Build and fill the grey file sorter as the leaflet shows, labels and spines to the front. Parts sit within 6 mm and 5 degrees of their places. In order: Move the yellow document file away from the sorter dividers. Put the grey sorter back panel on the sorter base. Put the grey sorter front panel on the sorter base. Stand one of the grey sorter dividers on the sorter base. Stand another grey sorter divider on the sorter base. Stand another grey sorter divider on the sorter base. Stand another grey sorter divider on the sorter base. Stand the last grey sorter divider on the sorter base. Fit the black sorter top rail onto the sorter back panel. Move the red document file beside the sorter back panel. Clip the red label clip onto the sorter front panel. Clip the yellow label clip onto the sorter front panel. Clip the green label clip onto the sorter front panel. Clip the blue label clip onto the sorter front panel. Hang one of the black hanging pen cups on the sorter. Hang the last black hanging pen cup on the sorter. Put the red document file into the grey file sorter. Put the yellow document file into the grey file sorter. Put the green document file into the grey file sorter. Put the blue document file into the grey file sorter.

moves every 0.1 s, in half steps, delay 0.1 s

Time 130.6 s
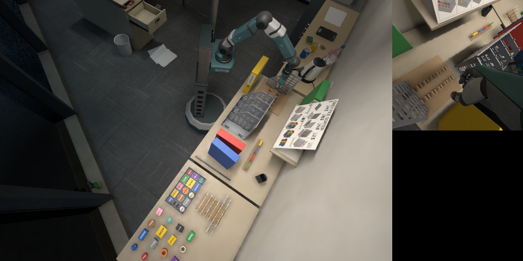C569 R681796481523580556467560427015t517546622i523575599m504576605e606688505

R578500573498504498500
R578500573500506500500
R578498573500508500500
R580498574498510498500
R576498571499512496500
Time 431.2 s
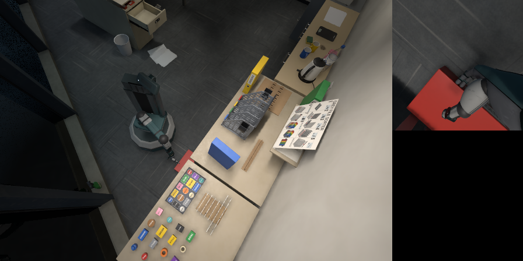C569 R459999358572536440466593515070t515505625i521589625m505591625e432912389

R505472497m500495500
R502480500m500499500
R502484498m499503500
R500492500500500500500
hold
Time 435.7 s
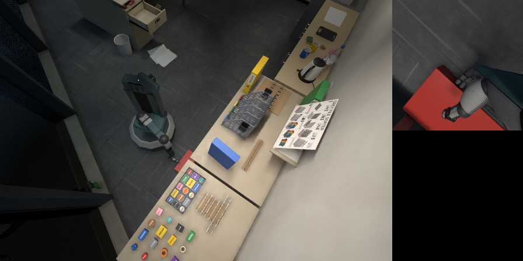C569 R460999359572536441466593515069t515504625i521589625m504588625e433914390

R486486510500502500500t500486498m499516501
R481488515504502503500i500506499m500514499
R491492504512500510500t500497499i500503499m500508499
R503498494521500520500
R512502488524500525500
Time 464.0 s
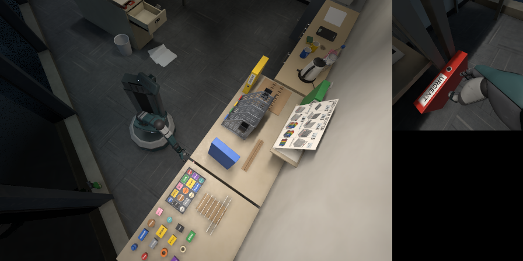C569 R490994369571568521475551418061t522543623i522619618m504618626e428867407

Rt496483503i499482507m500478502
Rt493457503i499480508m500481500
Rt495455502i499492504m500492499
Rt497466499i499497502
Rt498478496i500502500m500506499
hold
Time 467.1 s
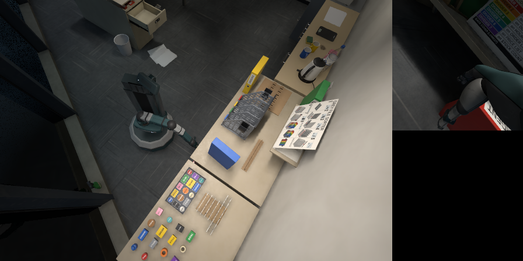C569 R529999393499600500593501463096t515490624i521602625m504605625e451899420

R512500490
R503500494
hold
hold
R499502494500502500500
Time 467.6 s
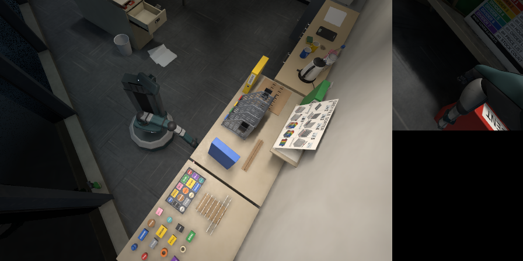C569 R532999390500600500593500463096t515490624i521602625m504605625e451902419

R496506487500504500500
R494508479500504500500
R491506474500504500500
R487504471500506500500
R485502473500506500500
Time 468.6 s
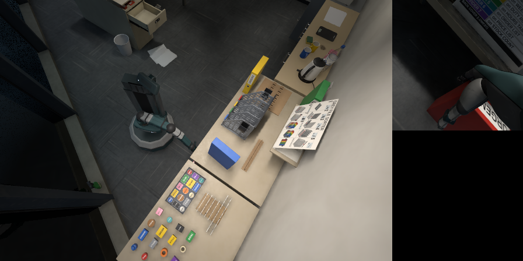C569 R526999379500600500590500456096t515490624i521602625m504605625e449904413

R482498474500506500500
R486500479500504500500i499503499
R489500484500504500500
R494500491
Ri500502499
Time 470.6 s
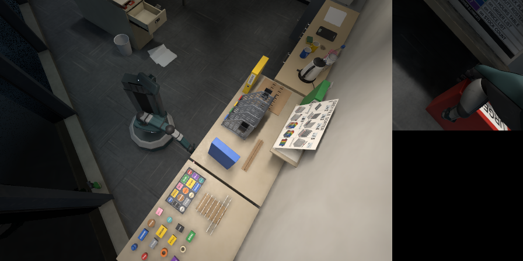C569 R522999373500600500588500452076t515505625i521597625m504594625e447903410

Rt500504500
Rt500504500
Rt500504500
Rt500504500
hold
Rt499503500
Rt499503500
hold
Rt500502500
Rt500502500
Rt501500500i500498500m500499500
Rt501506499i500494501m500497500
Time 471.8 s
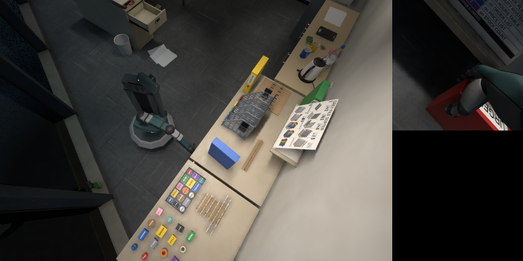C569 R522999373500600500588500452066t515515625i521597625m504595625e447903410

Rt501512498i499490501m500494500
Rt501515498i499489502m500493500
Ri499492501
Rt500512498i500489500m500492500
Ri500490499m500492499
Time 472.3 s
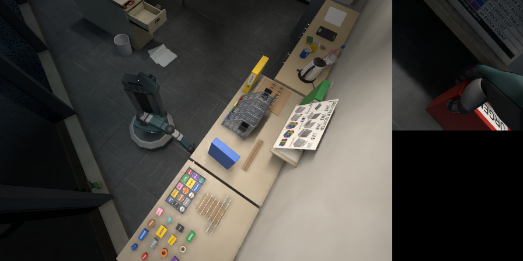C569 R522999373500600500588500452051t516524623i521589627m504590625e447903410

R500500498m500491499
Rt501512497m501489499
R502500498t502514497i499496499m501487499
R503500496i499496499
Rt502515496i499496499
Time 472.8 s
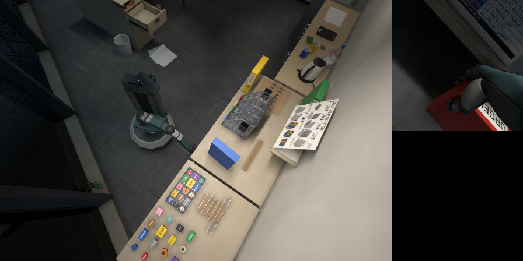C569 R523999373500600500588500452045t515525623i522581626m503590625e447903410

Rm501486498
R501500496
R503500496
R503500496
hold
hold
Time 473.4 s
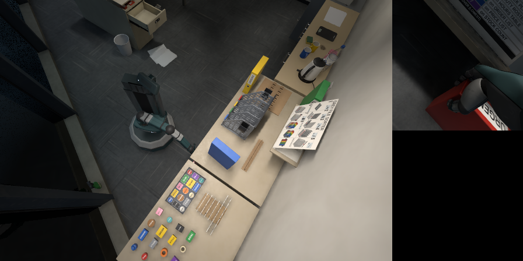C569 R523999373499600500588501452045t515525623i522580625m504589625e447904410

hold
R496500501
R489500504
R482500509
R475500512
R473500513
R475500512
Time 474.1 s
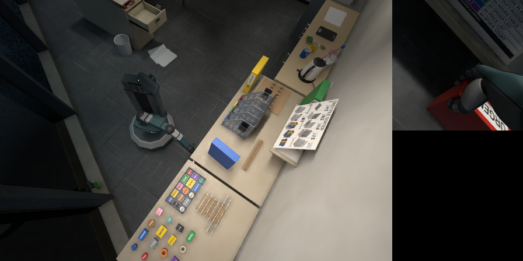C569 R520999374500600500588500452045t515525623i522580625m504590625e447901410

R475500512t504516496i498497500
R475500512
R474502511
R475500512
R480502511
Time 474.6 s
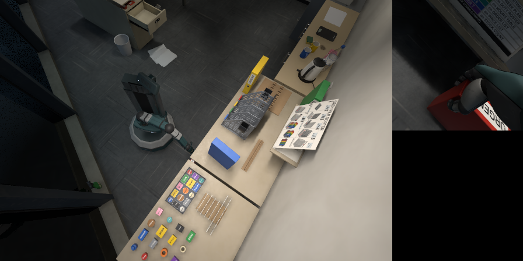C569 R515999378500600500588499452045t515525623i521580625m504590625e446897411

R484502507
hold
Rt499515496
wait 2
Rt500508498i499498500m501493500
Rt501500500i501500500m500499500
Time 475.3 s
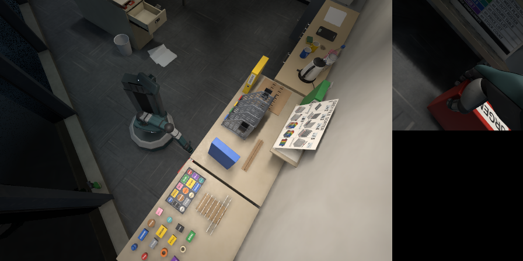C569 R511999380500600500588500452045t518526624i521581625m503590625e446895411

Rt500498500i500502500m500502500
Rt500496500i500504500m500504500
Rt499482501i499511500m500510500
R500500500500500500500t498474501i499515500m501516500
Ri498516499m502515500
Ri499514498m502511499
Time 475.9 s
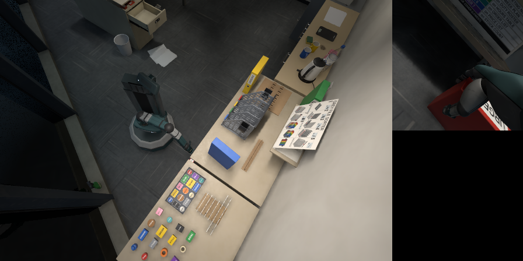C569 R511999380500600500588500452079t517506625i521594626m503605625e446895411

Rt499495499i500502499m501500500
Ri501496500m500492500
Ri501494501m500488501
Ri500497501m500489500
hold
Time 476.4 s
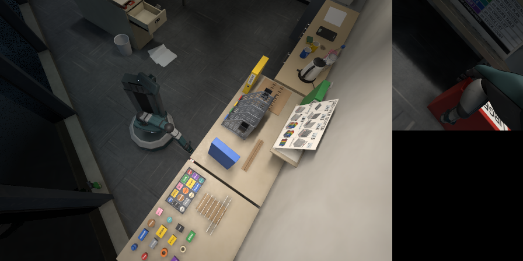C569 R511999380500600500588500452088t515497624i521598625m504602625e446895411

Rm500494500
hold
R498500500m499496501
hold
hold
Rm500498500
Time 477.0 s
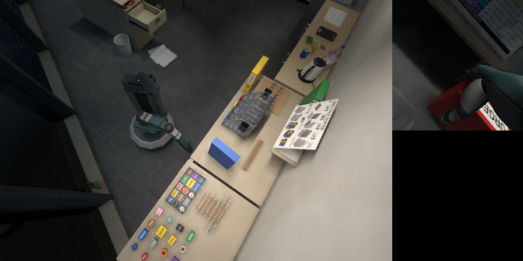C569 R511999380500600500588500452084t515497624i521597626m504595626e446895411

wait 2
R503496496m500499500
R505490495
R505488493m500500499
R503488494
Rm500501500
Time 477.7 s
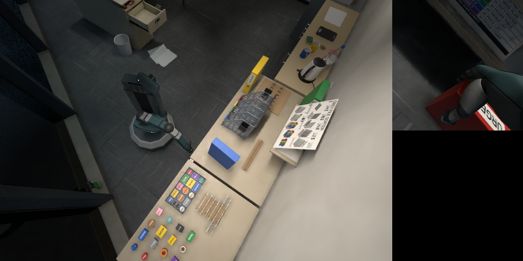C569 R512999379500600500588500452084t515497624i521597626m504595625e446894411

hold
hold
R507500493i500499500
R513500486500502500500
R506498481
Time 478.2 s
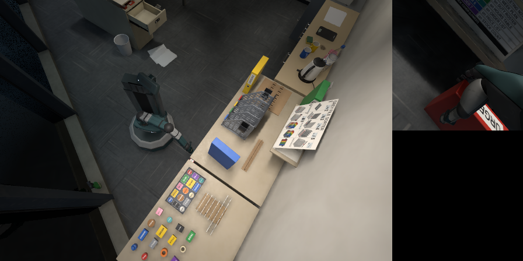C569 R513999378500600500588500452084t515497624i521596626m504596625e446894411

R493498480500504500500
R488498477500506500500
R486500479
R490500486500502500500
R495500495
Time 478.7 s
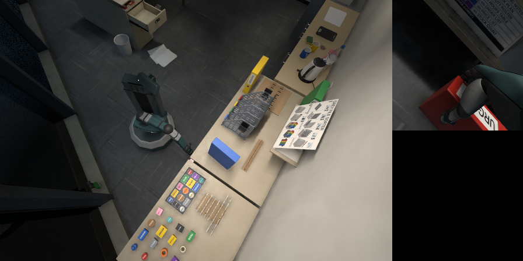C569 R511999373500600500586500449084t515497624i521596626m504596625e444895408

hold
hold
Rt500507500i500496500m500495500
hold
Ri500496500m500495500
Rt500506500i500496500m500495500
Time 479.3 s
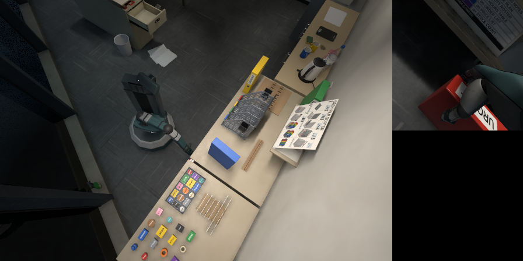C569 R511999372500600500586500449076t515502624i521593626m504593625e444895408

Rt500506500i500496500m500495500
Rt500506500i500496500m500495500
Rt500506500i500496500m500495500
Rt500505500i500496500m500495500
Rt500505500i500496500m500495500
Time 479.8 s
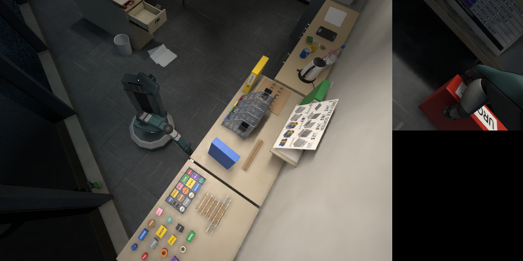C569 R511999372500600500586500449062t515510624i521587626m504586625e444895408

Rt500504500i500501500m500495500
Rt500504500m500495500
Rt500499500i501500500m500499500
Rt500505500i500495500m500498499
Rt500511499i500491500m500496499
Rt501516498i499489499m500494499
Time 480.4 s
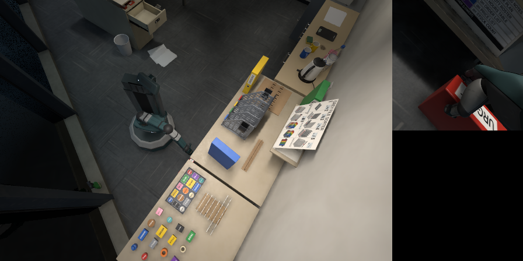C569 R511999372500600500586500449055t515514624i521585626m504582626e444895408

hold
Rt501515498i500489499m500492499
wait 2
R497490493500502500500
R495480485
R490468478500504500500
R489462474500506500500
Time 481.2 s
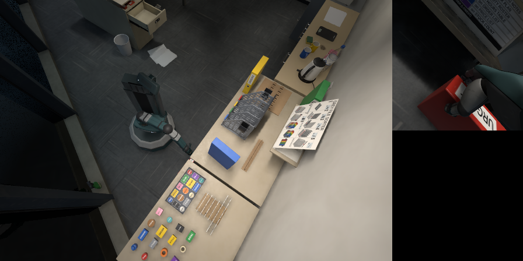C569 R510999371499600500585501448051t516515624i521583625m504580625e443893408

R487458469500506498500
R485460469500506500500
R482462466500506500500
R482462464500506500500
R482464464500506500500
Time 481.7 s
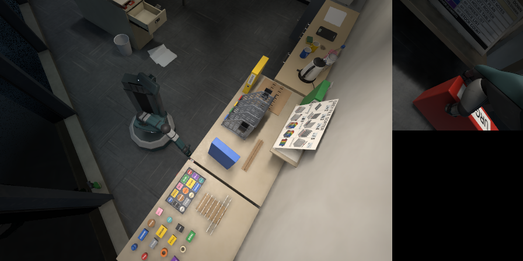C569 R507999364500600500582500443051t515515624i522582625m504581626e439886405

R480466464500508500500
R478468465500508502500
R476468463500508502500
R474470463500508502500
R474472463500508502500
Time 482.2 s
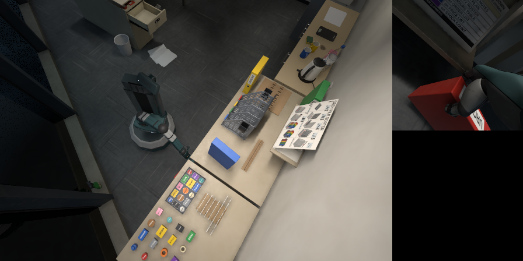C569 R502999356500600500579500439051t515515624i522582625m504580626e434880403

R470474462500508502500
R468474462500508502500
R468476462500510502500
R468478462500510500500
R466480463500510502500
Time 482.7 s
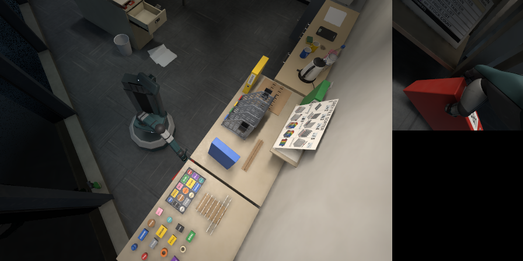C569 R495995346500600500574500433051t515515624i522582625m504581626e429875400

R464482463500508502500
R464484465500508502500
R462484465500510502500
R462486465500510502500
R462488463500510502500
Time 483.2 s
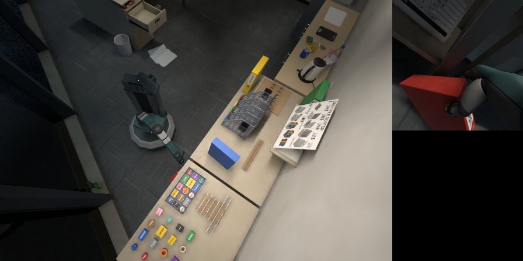C569 R488991338500600500569500428051t515515624i522582625m504581626e424872398

R462490463500510502500
R464492463500510502500
R471494470
R476496475500506502500
R486498485
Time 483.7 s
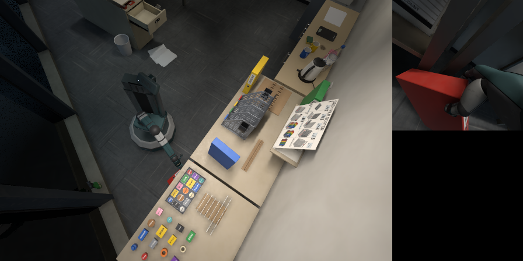C569 R478988328500600500563500422051t516515624i521582625m504581626e419870395

hold
R496500497
hold
R494500497
R487500492500502502500
R479498484500504502500
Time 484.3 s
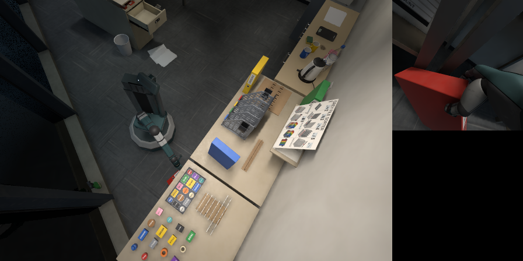C569 R477987327500600500562500422051t515515624i521582625m504581626e418870394

R470498474500508500500
R465498469500510500500
R459498466500510502500
R457498468500508502500
R457500470498510502500
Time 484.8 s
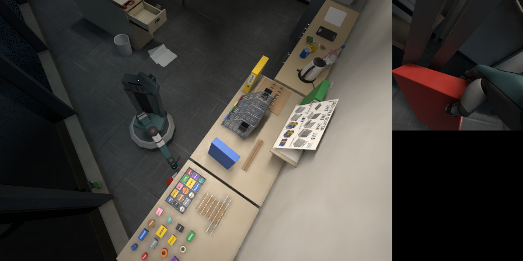C569 R470987321500600501558501418051t515515624i522581625m504581626e415870392

R456502472498510500500
R454504471500510502500
R454506471500510502500
R454508475500510502500
R453508477498508502500t502516497i499492499
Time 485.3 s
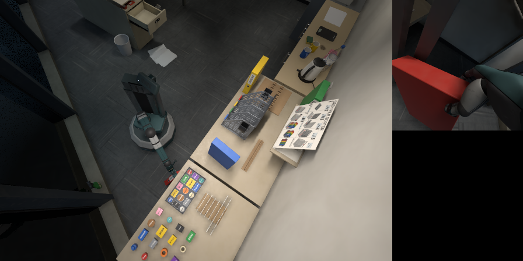C569 R458987313500600501550501414051t515515624i521581625m504581626e410870388

R453510477498508502500
R453512479500510502500
R453512481500510500500
R454512483500508502500
R456514486500508502500
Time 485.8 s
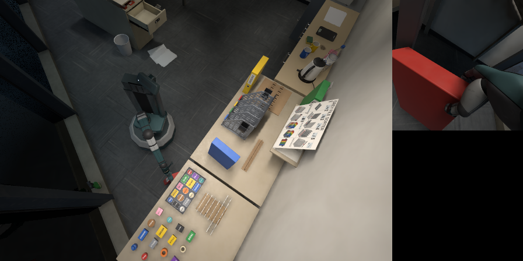C569 R447990308500600501544500410051t516515624i521581625m504581626e405871385

R457514488498508500500
R457516488498508500500
R459516488500508502500
R463514491500506502500
R465512492500506502500
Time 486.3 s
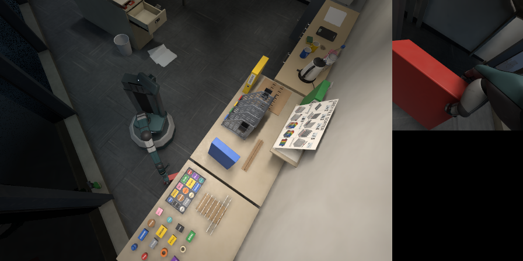C569 R436994305500600500537500407051t516515624i521581625m504581626e401873382

R467512494500506502500
R469512494500506500500
R470510495498506500500
R474508495498504502500
R476508496500504502500
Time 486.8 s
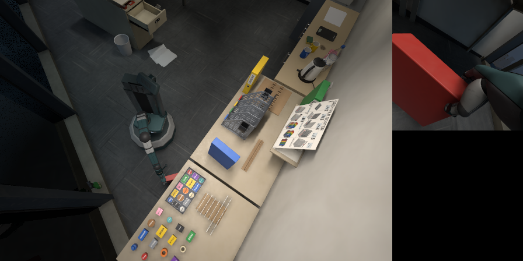C569 R429997304500600501533500406051t516515624i521581625m504581626e398874380

R478508496t500516498i500492500m501493498
R478506498500504500500
R480506498500504500500
R482504497
R486504497500502502500
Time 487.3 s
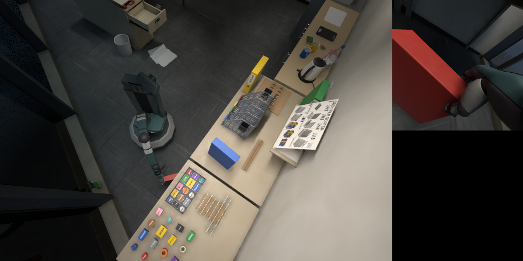C569 R424999304500600500530500405051t516515624i521582625m504581626e396875379

hold
hold
hold
R497502504500500500500t500508499i500496500m500496499
R497502506t500501500i500500501m500500501
R499502508t500498500i500502500m500502500
